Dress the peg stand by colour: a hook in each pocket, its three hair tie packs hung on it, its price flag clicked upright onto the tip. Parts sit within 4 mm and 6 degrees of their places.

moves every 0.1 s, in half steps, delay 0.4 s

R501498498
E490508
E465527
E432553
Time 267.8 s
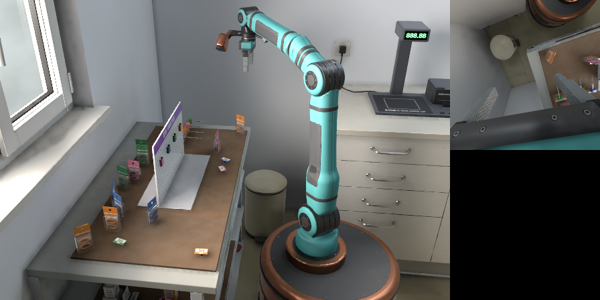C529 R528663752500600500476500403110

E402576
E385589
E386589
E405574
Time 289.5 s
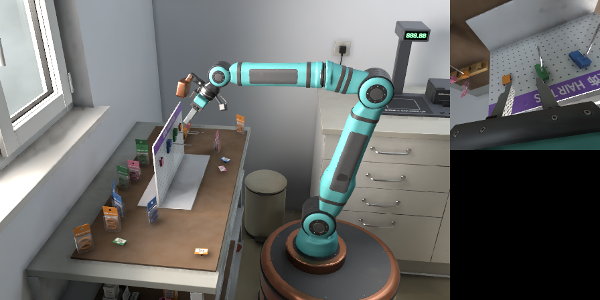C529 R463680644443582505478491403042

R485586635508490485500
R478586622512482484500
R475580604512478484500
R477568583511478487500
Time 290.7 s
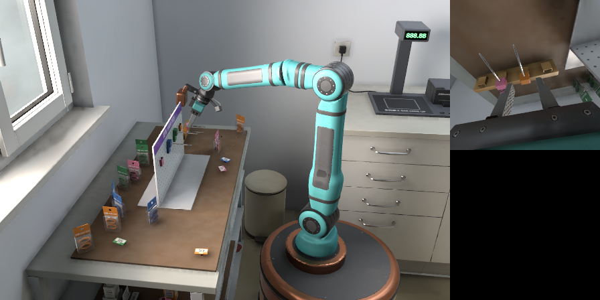C529 R460712704455589506485499401042

R500498498
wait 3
R495508497
R488520498502500502500
R480536499
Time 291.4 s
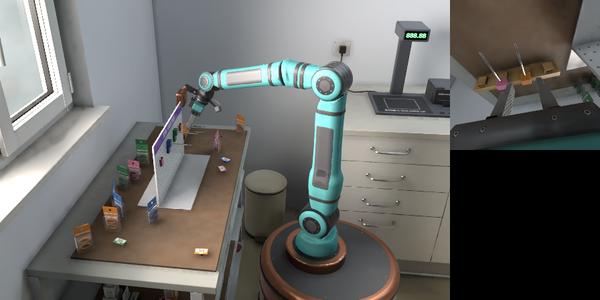C529 R459713704456590506486500401042

R478542501
R480538501
R486528500
R492514499
hold
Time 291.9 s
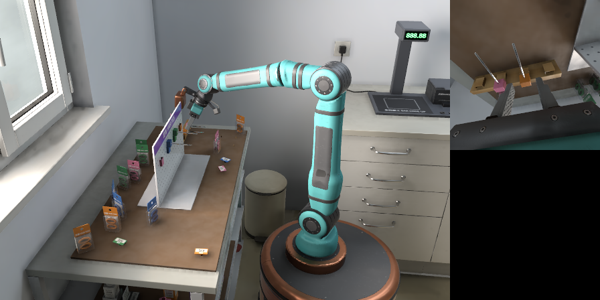C529 R457716704455589507486500401042

hold
R502498498500500500460
R502498498500500500460
R502498500500500500460
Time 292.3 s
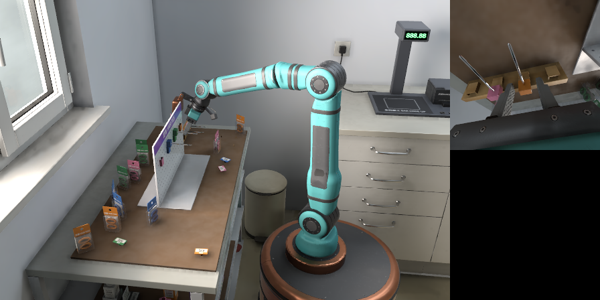C529 R454722704455589507486500401042

R502498498500500500478
hold
hold
hold
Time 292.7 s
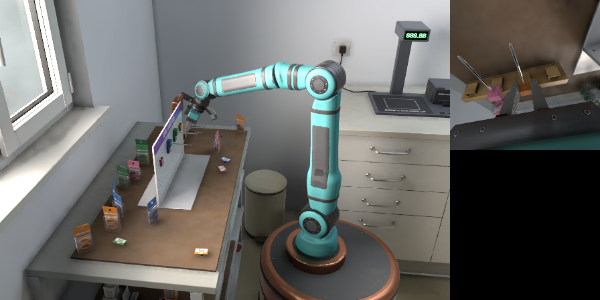C529 R454722705455589507485500401021

hold
R502482498
R502466498
R502442498
R503426493
R513412478498504500500
R524404456498510500500
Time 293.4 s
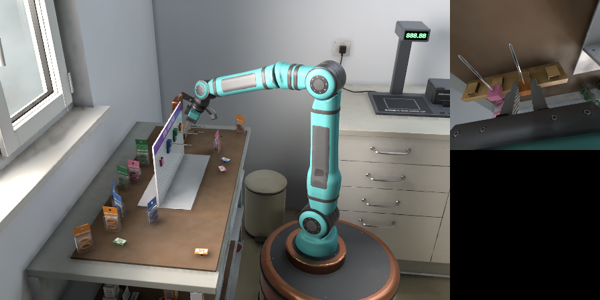C529 R454721704455589507485500401021

R539398427496514499500
R550398402496516499500
R555404385495512497500
R552414376497508495500
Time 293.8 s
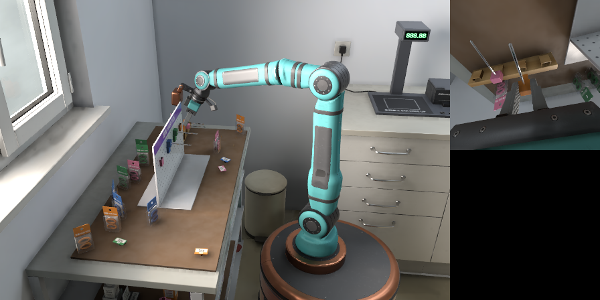C529 R455709703456589507484500401021

R541426371501498494500
R527438371503490495500
R511450382502486500500
R501460399501486504500
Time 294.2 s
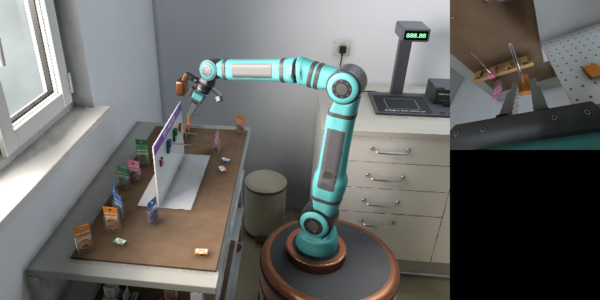C529 R462694689457590509477498403021

R496472425501488506500
R496480448501490506500
R497490470
hold
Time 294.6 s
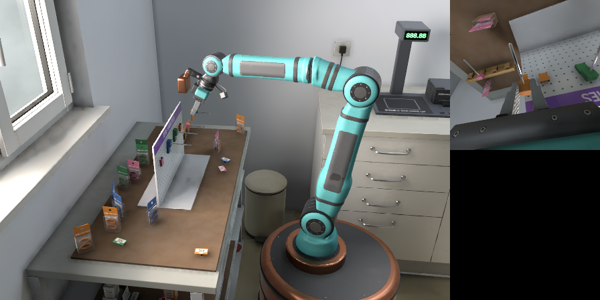C529 R467682666459591509480500402021

R501498496
hold
hold
hold
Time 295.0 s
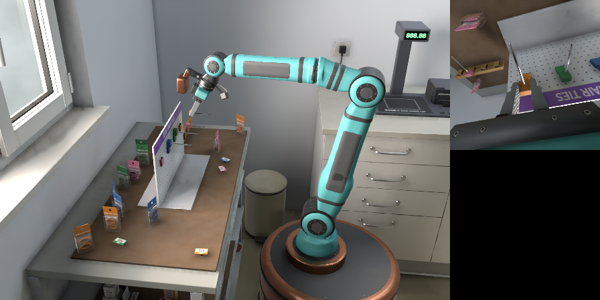C529 R467679657456589507485500401021

hold
R502498502
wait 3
R486500502
R469502507
R453506509
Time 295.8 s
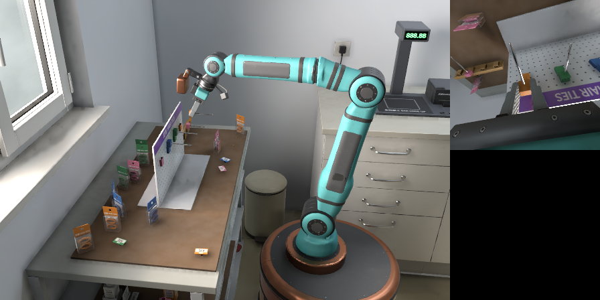C529 R467679657456589507486500401021

R447506510
R454504507
R464506505
R480512503
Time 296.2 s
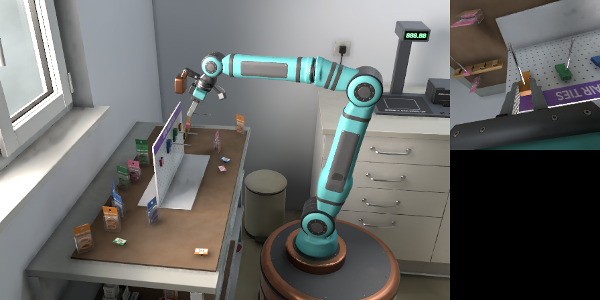C529 R463680658456589507486500401021

R490518501
R498526500
R502530500
R502532500
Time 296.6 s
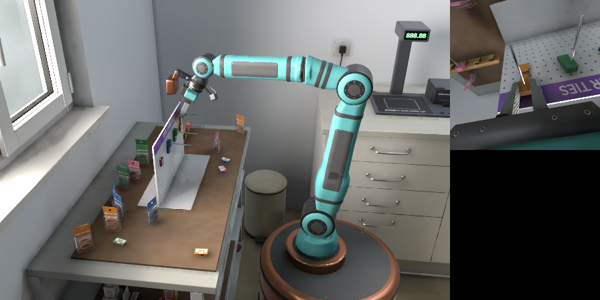C529 R456681659456589507485500401021

R504532499
R504518499
R504508499
hold
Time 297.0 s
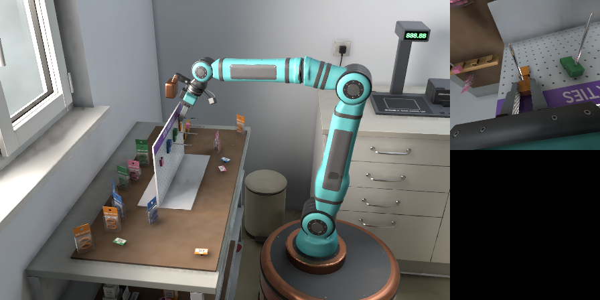C529 R455686659456589507486500401021

hold
R504498499500502498521
hold
hold
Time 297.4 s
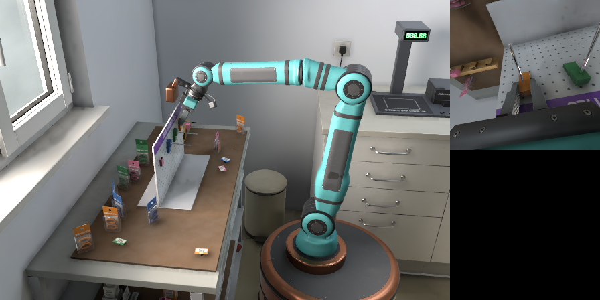C529 R455689659455589507486500401021

hold
hold
hold
R508484499
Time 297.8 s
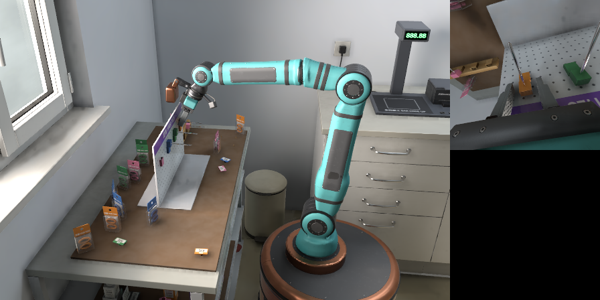C529 R455689659456590507485500401042

R516470498
R528450500
R537442506500498500500
R541454528499498496500
R543476556501498494500
R538510591501498492500
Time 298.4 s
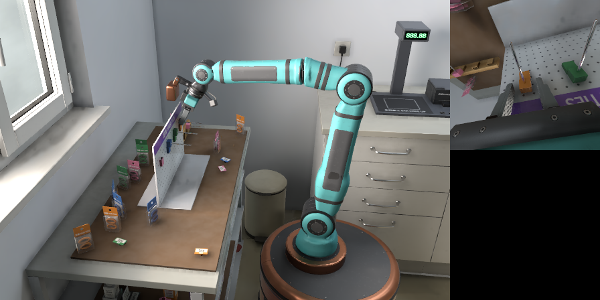C529 R456688659456590507485500401042

R531536617501500494500
R517560631500502498500
R504574633500504500500
R495584632500504502500
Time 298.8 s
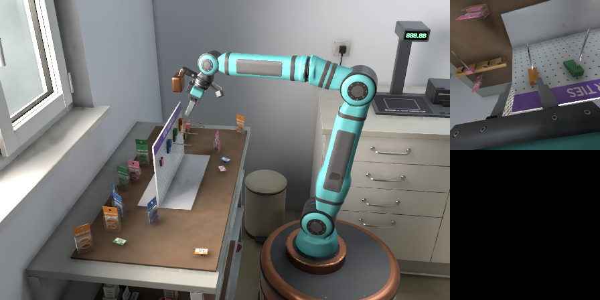C529 R463680665458591507486501401042

R489586629501502504500
R487586623
R486582618501500504500
R487570601503500504500
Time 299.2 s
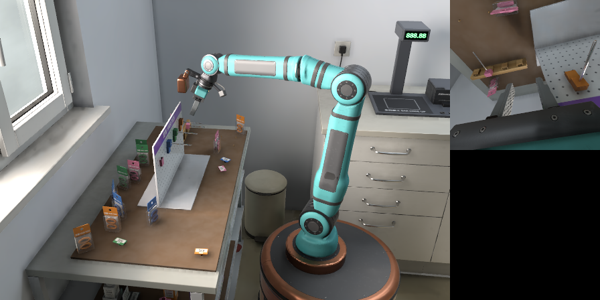C529 R466690686460591506485500401042

R490558582503500504500
R493540560
R496526541
R497514521
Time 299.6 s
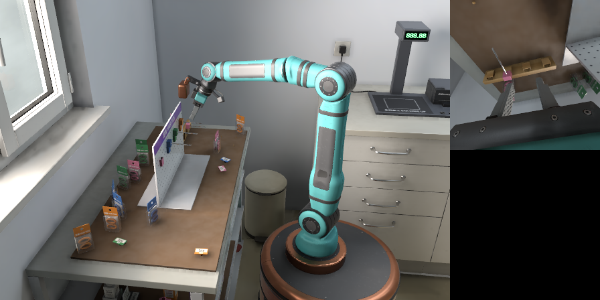C529 R463705707458590506485499401042

hold
hold
R502498498500500502500
hold
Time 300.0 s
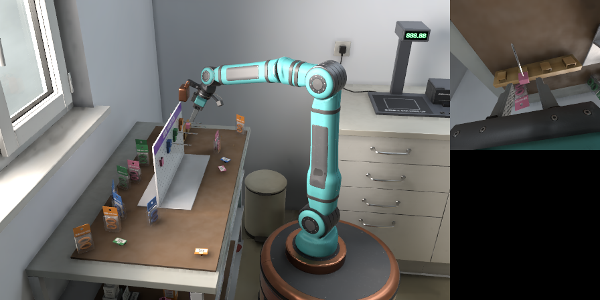C529 R462712718457590506485500401042

hold
hold
R496508499
R488520500500500498500
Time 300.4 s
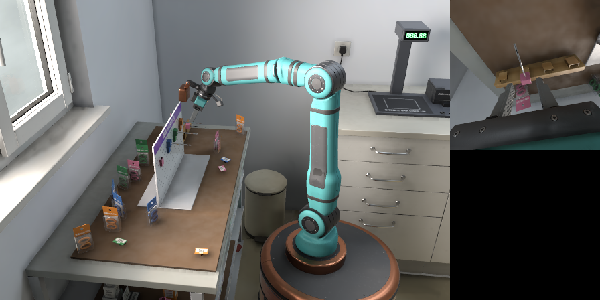C529 R461713718456590507485500401042

R482536501
R478542501
R482538501
R486528500
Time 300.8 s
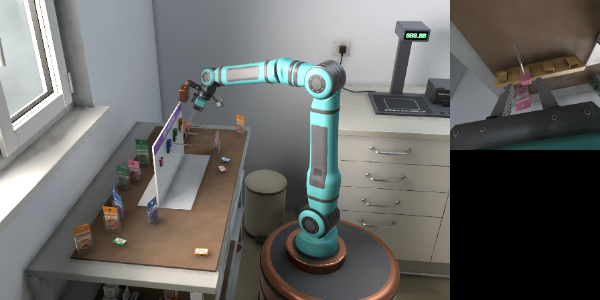C529 R461714718456589507485500401042

hold
hold
hold
R502498498500500500460
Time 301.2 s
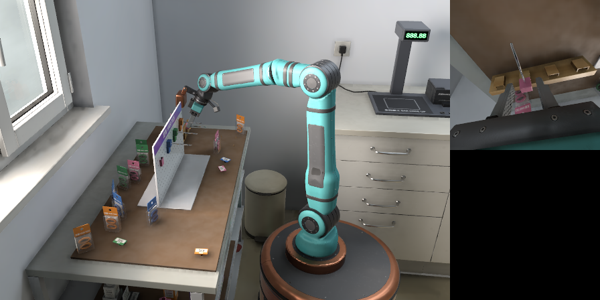C529 R458721719457590506485500401042

R502498498500500500460
R500498498500500500460
hold
hold
R502498498502500502475
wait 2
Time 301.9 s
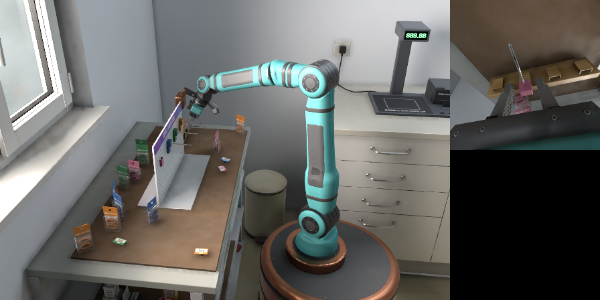C529 R457722719457590506485500401042

hold
hold
hold
R502482498
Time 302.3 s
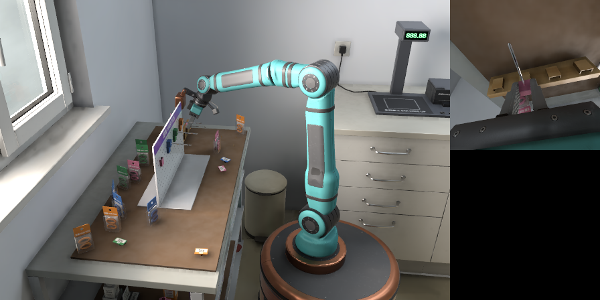C529 R457722719456590507485500401021

R502464498
R502440498
R503424493
R507406477503500495500
R513392453507502493500
R522390422513502490500
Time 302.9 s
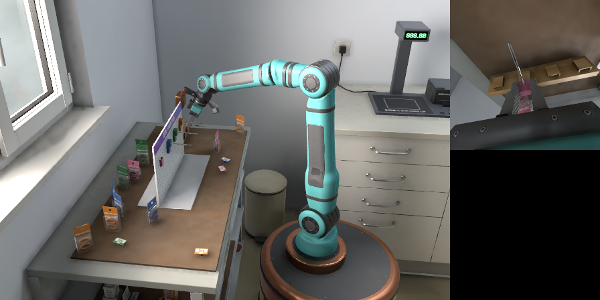C529 R457720719456590507485500401021

R530398396514504488500
R535410375516504487500
R535418365514502488500
R531424359515500491500
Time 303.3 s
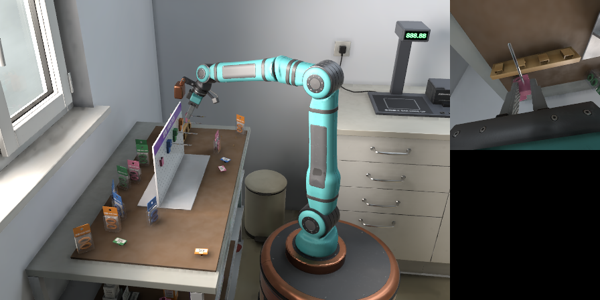C529 R457706716458590508485502401021

R526430357513500494500
R520436355511500496500
R511442350510498498500
R502450347507498503500
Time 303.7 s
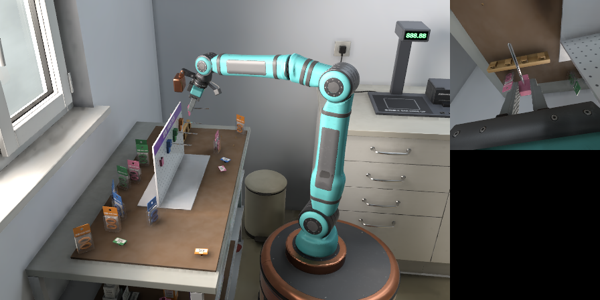C529 R462692700464592517483511402021

R494458343503496508500
R487468340498496511500
R483478337492494512500
R479488335488494512500
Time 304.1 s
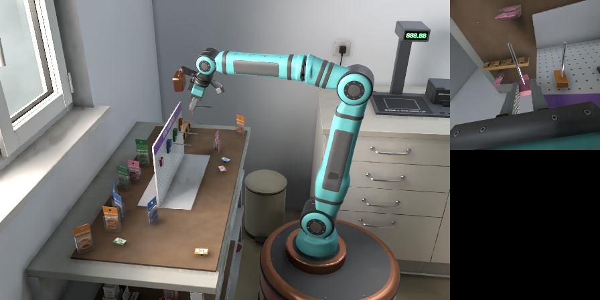C529 R466679672468591525484521404021

R477496334485494510500
R476506334483496509500
R477514334483498507500
R478520338482498505500
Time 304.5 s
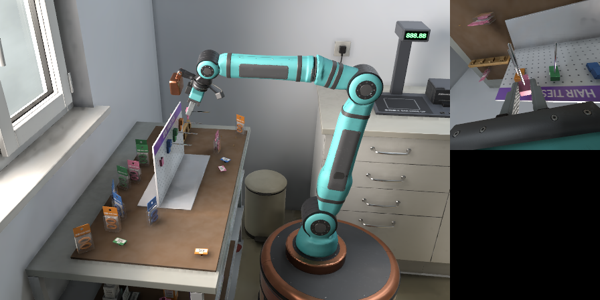C529 R464673645463589526485521404021

R481524345482500503500
R482526365482500503500
R485526389484500500500
R492520418
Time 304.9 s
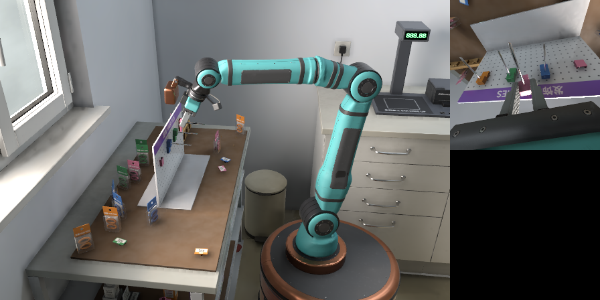C529 R460673617457589518486513402021

R494514444492500499500
R497506470
hold
R502498498
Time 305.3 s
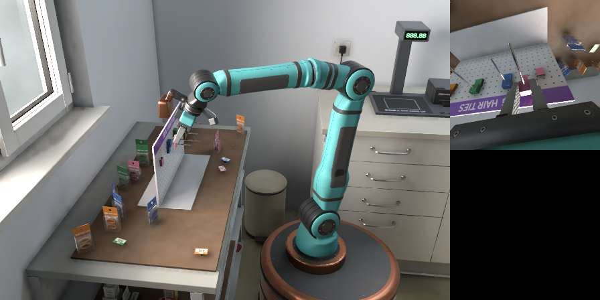C529 R457677594456589510485504401021

hold
hold
hold
hold
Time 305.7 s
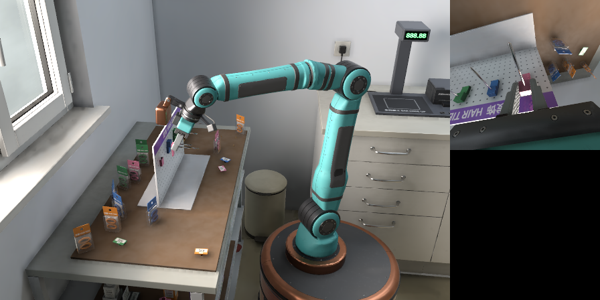C529 R456679586456590507485501401021

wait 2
R487498506
R471500508
R453504511498500502500
R449506510
R455506509
R467506507
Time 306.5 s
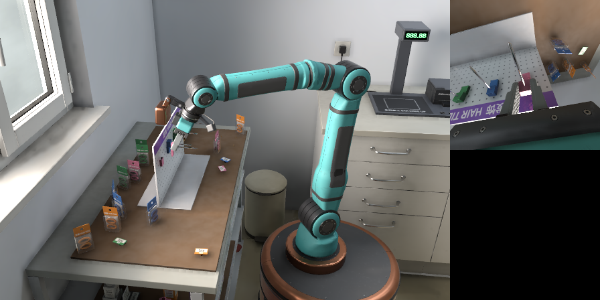C529 R455679587456590507485501401021

R480512503
R492518501
R500526502
R502530502
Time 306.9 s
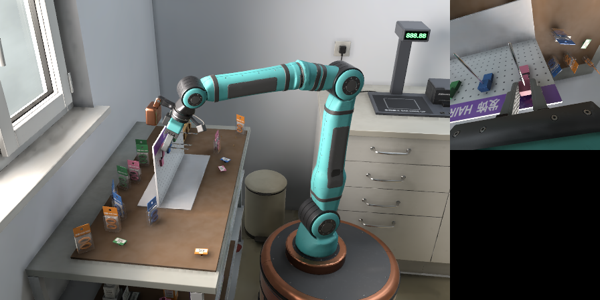C529 R447681588456589506485500401021

R504532501
R504528501
R506518501
hold
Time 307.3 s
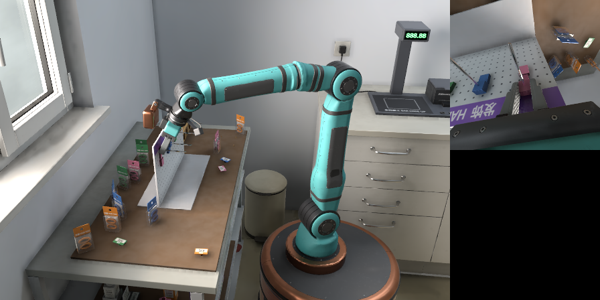C529 R445684589456589506485500401021

hold
R504498501
hold
hold
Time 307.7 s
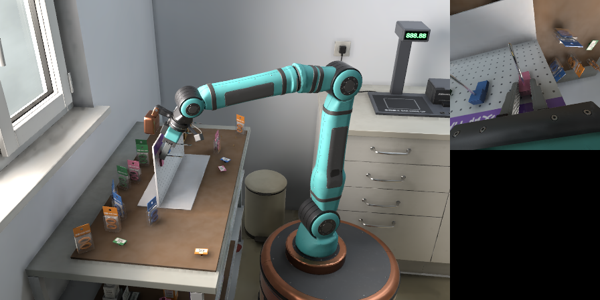C529 R445689589455589506485500401021

R504498501500500498521
hold
hold
hold
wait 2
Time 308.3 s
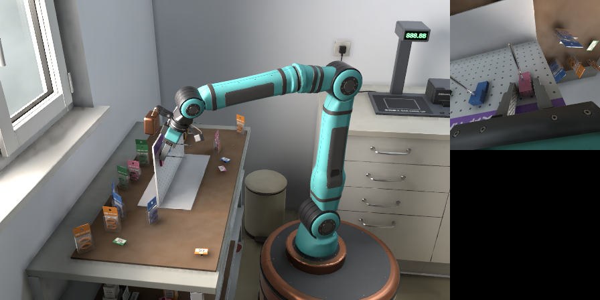C529 R445689589455589506485500401040

R510482498
R518466497
R529448492502500500500
R533442481506500499528
R527454451512500496500
R516478421515504494500
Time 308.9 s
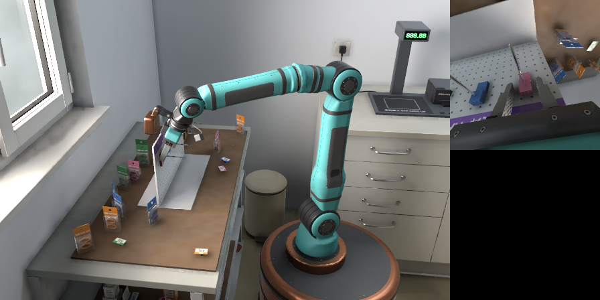C529 R445689589456589506485500401042

R500518391513510492500
R487552377509516493500
R473582381504522497500
R467598396496524501500
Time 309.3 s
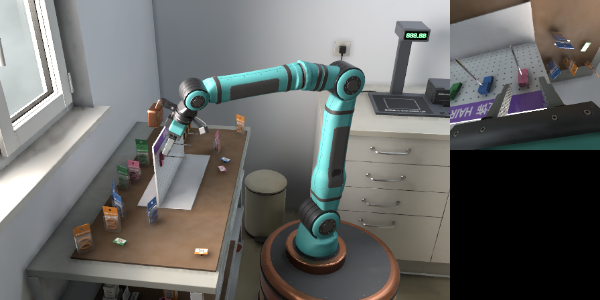C529 R450680585456589509485503401063

R466598424491528504500
R469588446485530506500
R475564468485528507500
R484544480489522504500
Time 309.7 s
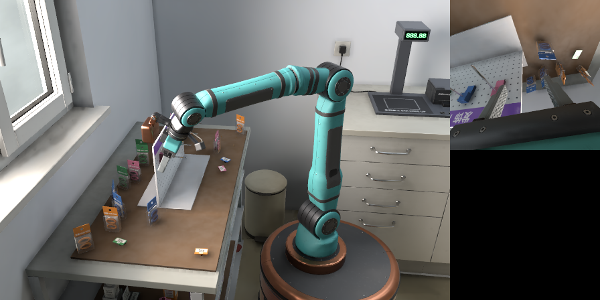C529 R448687566461590518477510403070

R493522490
R498508496496506502500
hold
hold
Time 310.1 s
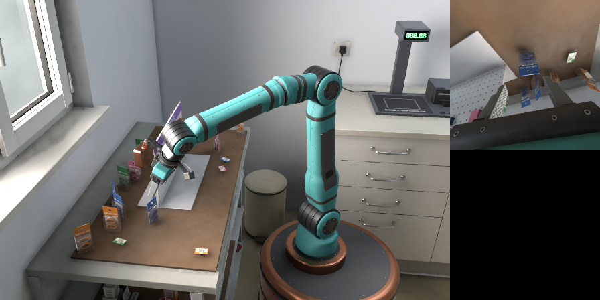C529 R443701555462590519463504407070

hold
R497512504
R492528506499498498500
R485544510
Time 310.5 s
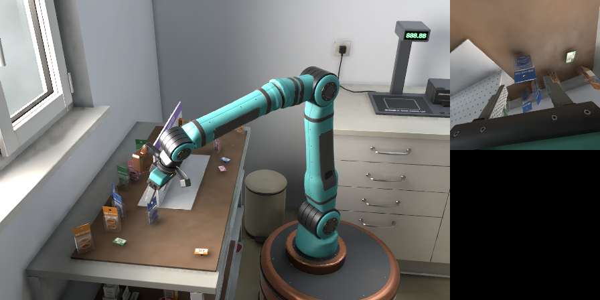C529 R441706553462590519456500410070

R479550512
R481546511
R486534509
R494518505
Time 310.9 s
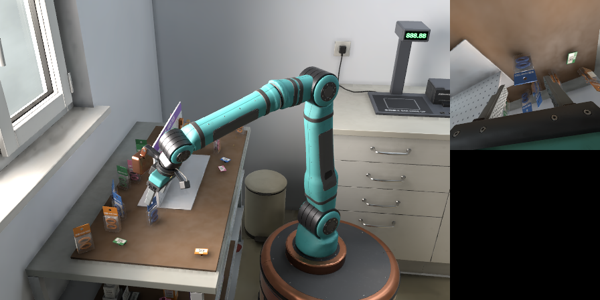C529 R440709554462591518456500410070

hold
hold
hold
R503498501500500500477
